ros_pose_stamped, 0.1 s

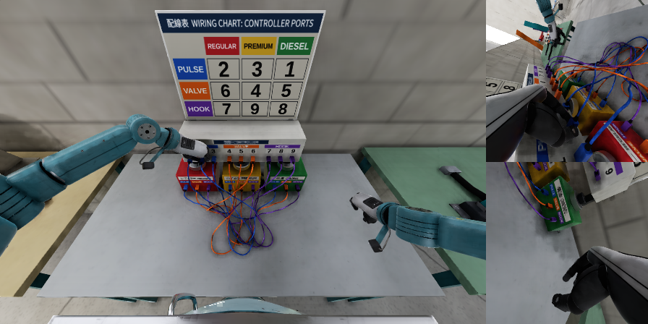R 381 -409 137, 12 -40 -91, 96 29 0, 16, tips 15 25 124, 15 69 125, 6 43 74. L 540 152 241, 43 0 -90, -1 100 0, 1, tips 15 -35 124, 16 -59 125, 6 -45 63. Base. Head 0 46. Camera 120 0 663, 69 0 -72, 0 -100 0
right_pose: {position: {x: 0.3814, y: -0.4085, z: 0.1372}, orientation: {x: 0.584, y: 0.783, z: -0.130, w: 0.171}}
right_gripper: {position: 0.0158}
right_thumb: {thumb_x: 0.0154, thumb_y: 0.0252, thumb_z: 0.1242}
right_index: {index_x: 0.0155, index_y: 0.0688, index_z: 0.1251}
right_middle: {middle_x: 0.0061, middle_y: 0.0433, middle_z: 0.0740}
left_pose: {position: {x: 0.5403, y: 0.1516, z: 0.2405}, orientation: {x: -0.002, y: 0.976, z: 0.001, w: 0.219}}
left_gripper: {position: 0.0014}
left_thumb: {thumb_x: 0.0151, thumb_y: -0.0355, thumb_z: 0.1236}
left_index: {index_x: 0.0161, index_y: -0.0592, index_z: 0.1248}
left_middle: {middle_x: 0.0065, middle_y: -0.0445, middle_z: 0.0631}
base: {forward: 0.0000, left: 0.0000, turn_left: 0.000}
head: {pan: 0.000, tilt: 0.803}

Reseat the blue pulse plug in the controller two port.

right_pose: {position: {x: 0.3809, y: -0.4084, z: 0.1374}, orientation: {x: 0.584, y: 0.783, z: -0.130, w: 0.172}}
right_gripper: {position: 0.0159}
right_thumb: {thumb_x: 0.0160, thumb_y: 0.0253, thumb_z: 0.1243}
right_index: {index_x: 0.0155, index_y: 0.0690, index_z: 0.1249}
right_middle: {middle_x: 0.0060, middle_y: 0.0434, middle_z: 0.0743}
left_pose: {position: {x: 0.5373, y: 0.1516, z: 0.2405}, orientation: {x: -0.007, y: 0.976, z: 0.002, w: 0.219}}
left_gripper: {position: 0.0000}
left_thumb: {thumb_x: 0.0218, thumb_y: -0.0595, thumb_z: 0.1136}
left_index: {index_x: 0.0196, index_y: -0.0371, index_z: 0.1157}
left_middle: {middle_x: 0.0064, middle_y: -0.0446, middle_z: 0.0631}
